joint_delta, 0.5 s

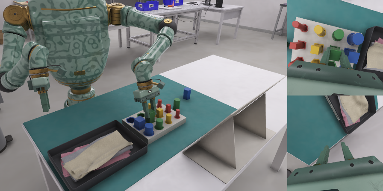R joints 41 18 -31 117 135 158 61, 496 -158 906, 34 0 -94, 94 0 34, 39. L joints 92 43 -107 95 84 -76 104, 559 259 824, 29 11 -95, 35 -94 0, 29. Torso joints 296. Base. Camera 1296 -50 1367, -82 30 -49, 34 94 1

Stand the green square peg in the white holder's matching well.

L483494499487483515498490 B500500500
